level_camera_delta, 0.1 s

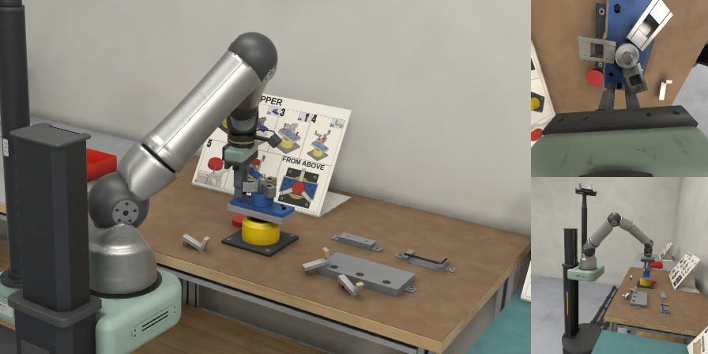R -31 723 1995, 1 100 3, -33 3 -94, 18. Base. Camera 1691, 1 32 95, 100 -4 0

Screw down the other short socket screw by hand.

R501501500499500500505 B500500500
